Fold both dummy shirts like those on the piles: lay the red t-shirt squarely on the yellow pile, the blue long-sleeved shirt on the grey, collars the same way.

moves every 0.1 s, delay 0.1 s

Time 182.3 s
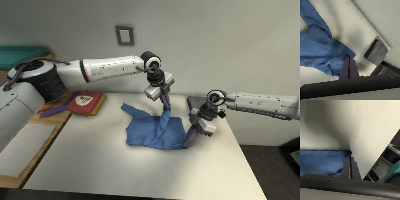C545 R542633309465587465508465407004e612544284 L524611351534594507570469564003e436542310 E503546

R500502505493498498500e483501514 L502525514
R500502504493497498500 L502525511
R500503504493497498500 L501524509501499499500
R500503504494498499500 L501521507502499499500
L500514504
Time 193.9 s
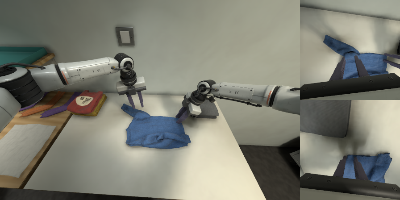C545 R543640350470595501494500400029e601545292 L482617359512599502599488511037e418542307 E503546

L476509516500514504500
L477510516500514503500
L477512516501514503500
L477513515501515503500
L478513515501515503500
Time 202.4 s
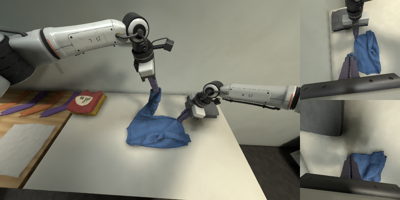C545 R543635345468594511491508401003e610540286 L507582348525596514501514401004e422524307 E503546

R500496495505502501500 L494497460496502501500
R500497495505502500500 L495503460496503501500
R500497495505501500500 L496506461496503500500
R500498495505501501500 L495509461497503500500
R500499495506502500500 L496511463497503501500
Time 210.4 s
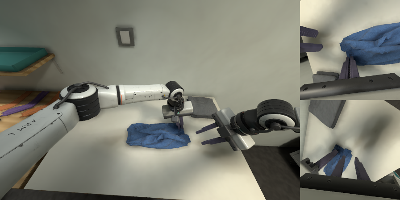C545 R558616308471594519541530414036e634530251 L543633332527596498404527505004e456554306 E503546

R502498492498495498500 L502502500500500502500
R501500498
L500500500
hold
hold
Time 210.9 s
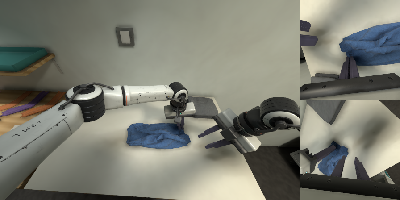C545 R558615306472595516546528416036e634529250 L543634332525597498403525505004e458554306 E503546

L500500500500500500506
hold
hold
hold
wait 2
L501500500500500500509
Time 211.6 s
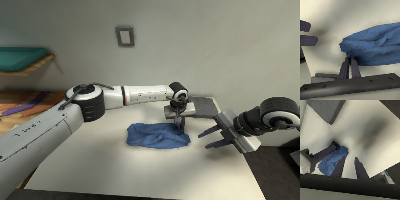C545 R558615306472595516546528416036e634529250 L543634332525597498403525505009e458554306 E503546

hold
L501500500500500500508
hold
L502500499
L505500499500500497500
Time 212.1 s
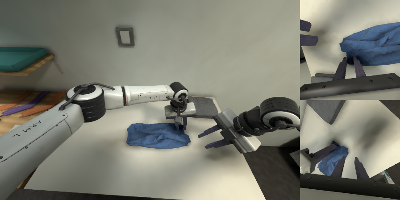C545 R558615306472595516546528416036e634529250 L544634332525597498403525505026e459554306 E503546

L509499500500500495504
L510498500500500494500
L509497499500499494500
L505494500498495496500
L500489502496491498503
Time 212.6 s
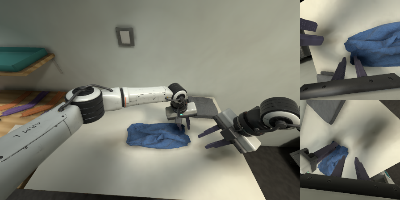C545 R558615306472595516546528416036e634529250 L548632332534594498406534502030e457555306 E503546

L497484503496488500500
L496482503496487500500
L496484502495488500500
L495487503495489500500
L497493502497493500500
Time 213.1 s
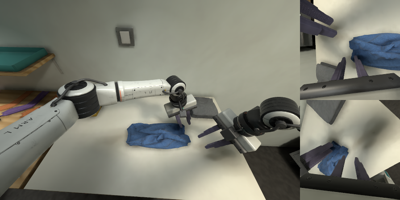C545 R558615306472595516546528416036e634529250 L546624333535594498408533478033e453551307 E503546

hold
hold
L496499501498493501503
L491497503496485502500
L486497505495483502500
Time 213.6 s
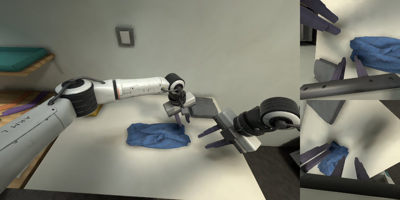C545 R558615306472595516546528416036e634529250 L544623334533594499412531464033e452550308 E503546

L483497505494483501500e486493503
L481497505494483501500e485493503
R500500500501499500500 L478498505495482502500e483496502
R499501500502495499500 L476498505495482502500
R497501499502491498500 L475498505494483502500
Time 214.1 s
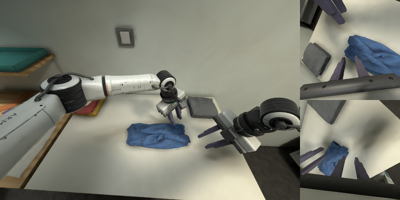C545 R558616306472594517548529418036e634530250 L533622337531595500428524434036e443548309 E503546

R494500498503490497500 L473498506494483502500
R492500498503489497500 L472498506495483501503
R489500497503489498500 L471499505495483501500
R486500496503489498500 L471499505494483502500
R484500496503489497500 L473499504494483502500
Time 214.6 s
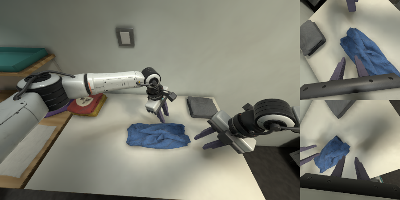C545 R553616304473595516565531431036e632529255 L518621340528596500453514413039e431547309 E503546

R483500496503489497500 L473499504495483502500
R481501495503490498500 L474500504495483502500
R479501495503490498503 L476500504495483502500
R477500495502489498500 L479500503494483501500
R477500495502489498500 L481500502494483501500
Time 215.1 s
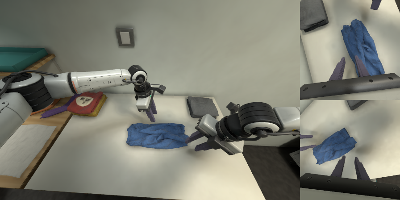C545 R542616302474595516580530447036e626527267 L504621342526597499484503401039e421546307 E503546

R476501496503489498500 L483500501495483502500
R475501496503489498500e479494526 L484500500495483502500
R475501496503489498500 L485501500495484502500
R475500497503489498500 L485501501495484502500
R474500497503490498500 L485501501496483502500
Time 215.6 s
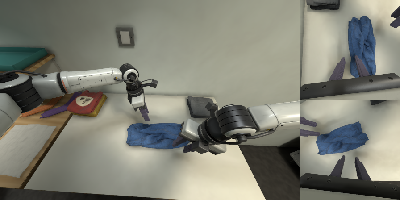C545 R529616300475596516590529467039e615525280 L495621342523597497516494401039e416545306 E503546

R475501498503490497500 L485502500496483503500
R475501499503489497500 L486503499495484502500
R475501500503489498500 L487503500495484502500
R475502502503490497500 L487503499495483502500
R473503502502492495500e462495521 L488504499495483502500
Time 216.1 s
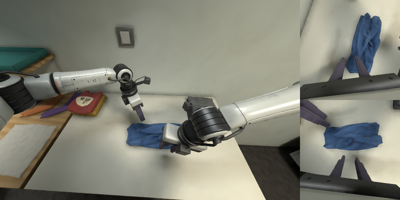C545 R515617299478596517596525487039e599524292 L488622342520598496547487413039e412545304 E503546

R470504503502492495500e457495520 L487505498495483502500
R467504505503492495500 L487505498495483502500
R467505505503492495500 L489504498495484502500
R467506505502492495500 L490505498496484502500
R468507506502492495500 L490505498496483502500
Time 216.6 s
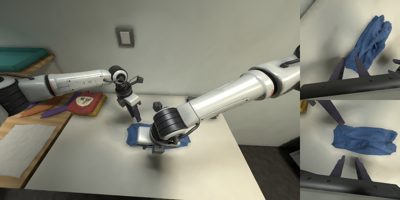C545 R497620302485597518599515503039e575524302 L481625341518598493572482433039e409546303 E503546

R470507506503492495500 L490505497495483502500e495498498
R473507506503492495500 L491506496495483502500
R477506506503493495500 L492506497495484502500
R481506506502495496500 L492506496495484502500
R484506506500496496500 L493505496496484502500
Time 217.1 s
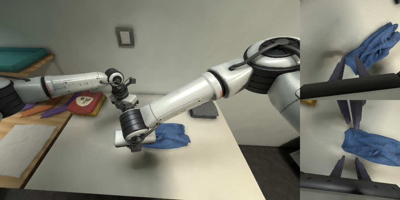C545 R483623305492598520599504516039e556526303 L476628340517598490590480462039e406546302 E503546

R486506507500497496500 L496504497498490501500
R486506507500498497500
R488507507500498497500
R490507508500497497500
R492506508500497497500
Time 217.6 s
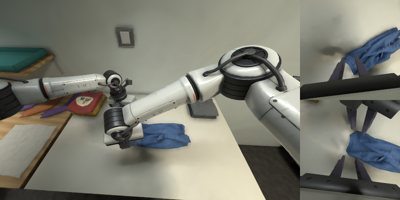C545 R476627309498598519598497521039e545530302 L475629339517598489593480470039e405546301 E503546

R494506508501498497500
R497504505501499498500
R499501502500499499500
hold
hold
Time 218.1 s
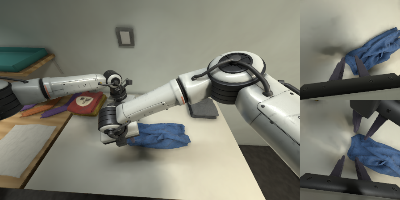C545 R475629311501598520597494524039e542531302 L475629339517598489593480470039e405546301 E503546

R500503500 L500502500
R500506500500500499500 L500505500500500501500
R500509500 L500509500
R500512500499500498500 L500512500500500502500
R499514501499500497500 L500515500
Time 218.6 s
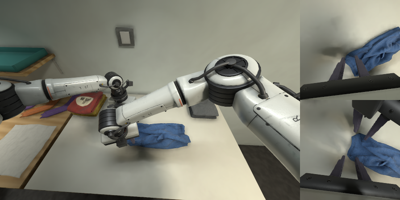C545 R475632311503598519597492524039e540534301 L475632339516598489594482470039e407548302 E503546

R500515501e493514498 L500516500500500502500
R500515500499500498500e498519499 L499515500500500502500
R500513500499500498500e496518498 L500513500
R499510500500500498500e498513498 L500510500500500501500
R500507500e500510499 L500506500
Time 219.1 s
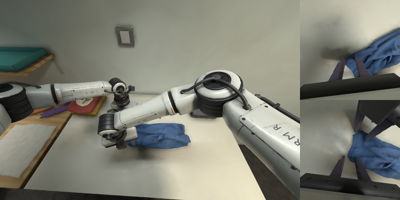C545 R474640312507598518596488524039e538542300 L475639339513599489594484470039e410551302 E503546

L500504499500500501500
hold
hold
R501501501500500500496 L501500500500500500496
R502501501500500500492 L502500500500500500490
R503501501 L502500500500500500490
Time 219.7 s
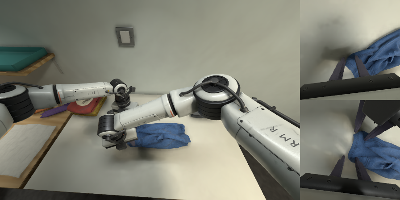C545 R474640311507598518596488524039e538543300 L476640339512599489594485470039e410551303 E503546

R504501501500501499487 L502500500500500500495
R503501500 L502500500
R503500500500500500494 L502501500500500500490
R503500500 L502501500500500500495
R503500500500500500496 L502500500500500500497
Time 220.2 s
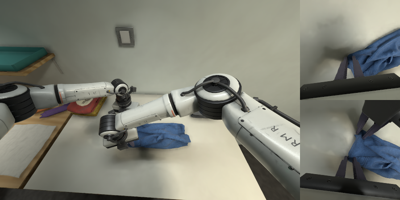C545 R476640312508598518596488524021e539543301 L477640339512599489594485470019e411551303 E503546

L502500500
R502500500500500500495 L502500500500500500490
R503500500 L502501500500500500490
R503501500500500500494 L502501500500500500490
R504501500500500500494 L504501500500500500495
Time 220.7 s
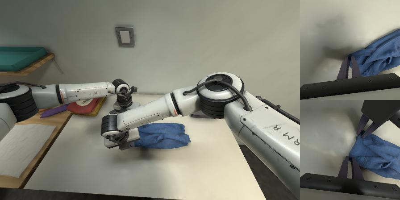C545 R477640312508598518596488524004e540542301 L478640339512599489594485470009e412551303 E503546

R505500500 L505501500500500500495
R504500500
hold
hold
L501501500500500500490
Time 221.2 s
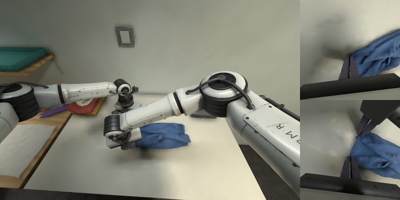C545 R479640311508598518596488524004e542542301 L479640339512599489594485470004e413551304 E503546

hold
hold
hold
R500493500 L500493500500500501500
R500486500501500501500 L500486500499500503500
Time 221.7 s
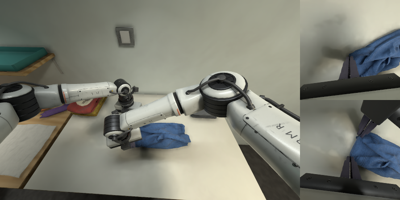C545 R479639311508598518596488524004e542541301 L479639339512599489594486470003e413551304 E503546

R501482500502500502500 L501482501499500504500
R501482500 L501482501500500504500
R501483500501500501500 L501482501500500503500
R501483500501500502500 L501483501499500503500
R501483500501500502500 L501483501499500504500
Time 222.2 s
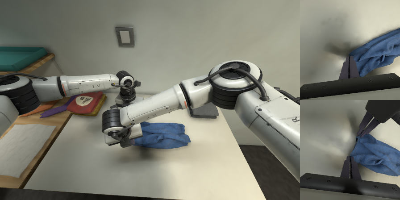C545 R479629311504598521597491524004e546535303 L480629339505599488595492470003e416545306 E503546

R501483500501500502500 L501483501499500504500
R501483500501500502500 L501483501500500504500
R502484500501500503500 L502483501500500504500
R503484500500500504500 L503484500500500505500
R503484500500500505500 L503484500500500505500e512486504
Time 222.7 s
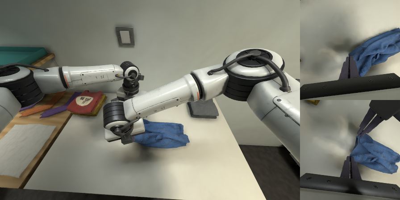C545 R480620311499597522597496523004e552529303 L481620339497599488596499470003e420540308 E503546

R504485500500500505500 L504484500500500505500
R504484500500500504500 L504484501501500505500
R504484500500500504500 L504485500501500504500
R505485500500500504500 L505484500500500504500
R505485500500500504500 L506485500500500505500
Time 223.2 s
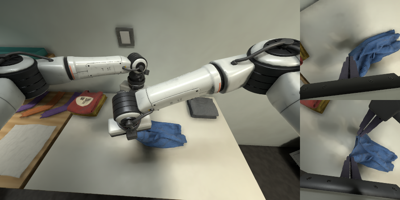C545 R483612311491597523597504523004e561525303 L483611339489599489595507470003e427534309 E503546

R505486501500500504500 L505486500500500505500
R503491501500500503500 L503491500
R501497500
hold
hold
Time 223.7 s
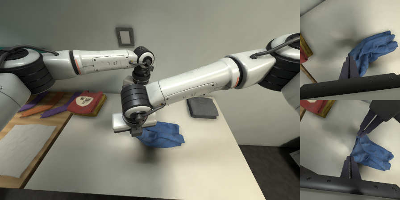C545 R484608312487596523597508524004e566524303 L485608339485598489595511470003e431532310 E503546

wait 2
R499500500 L499500500 B500500499
L498500500 B500500498
R499500499500499500500 L497500500 B500500495
R498500499 L497500500500499500500 B500500493
R496500499500499500500 L496500499 B500500491
R495500499500499500500 L494500499500499500500 B500500489
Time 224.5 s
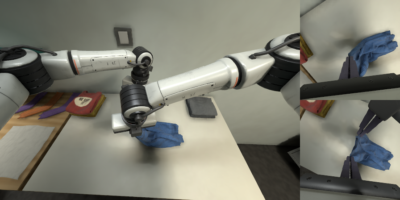C545 R483608311487596523597508524004e565524303 L483608339485598488595511471003e429532310 E503546

R494500499500498500500 L492500499500498500500 B500500486
R493500499500498500500 L491500499500498500500 B500500485
R492500499500497500500 L490500498500497501500 B500500483
R490500498500497500500 L487500498500497501500 B500500482
R489500497500497500500 L485500498500497500500 B500500480
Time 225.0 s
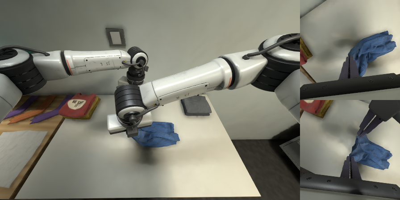C545 R479608311486596522596507529004e562524303 L478608339485598488596512475003e424532309 E503546

R488500497500496500500 L484500497500496500500 B500500479
R487500496500496500500 L484500496500496500500 B500500478
R487500496500496501500 L483500496500496500500 B500500478
R486500496500496501500 L482500496500496500500 B500500477
R485500496500495500500 L481500495500495500500 B500500477
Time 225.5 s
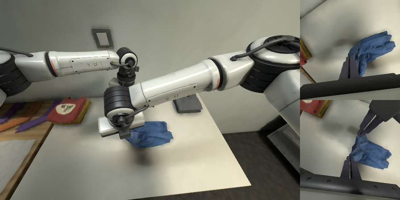C545 R473608309484596521593508535004e556525303 L469608337486598487598511482003e415532307 E503546

R485500495500495500500 L481500494500495501500 B500500476
R486500494500495500500 L481500494500496501500 B500500476
R486499495500496500500 L481500494499496500500 B500500477
R485500495500496500500 L481500494499495500500 B500500478
R485500494500495500500 L481500493500495500500 B500500479
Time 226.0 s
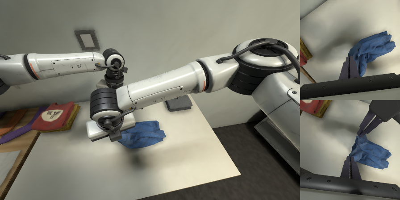C545 R464608306482596520590508543004e549526302 L459608334487598485599512491003e405532302 E503546

R486500493500495500500 L482500493500496500500 B500500479
R487500494500496501500 L483499493500496500500 B500500480
R488500494500496501500 L484500493500496500500 B500500482
R488500494500496500500 L484500493500496500500 B500500484
R489500494500496500500 L485500493500496501500 B500500485
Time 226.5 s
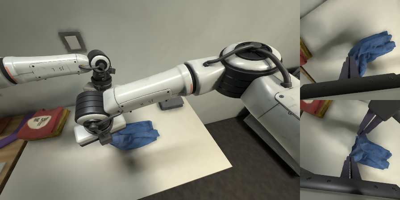C545 R457608303480596518586508551004e543527301 L449608330489598485599511499003e396532297 E503546

R490500495500496500500 L487500494500496501500 B500500487
R492500496500497500500 L489500495500497500500 B500500489
R492500496500498500500 L490500495499498500500 B500500491
R493500496500498500500 L491500495499498500500 B500500493
R495499497500498500500 L493500496500498500500 B500500496
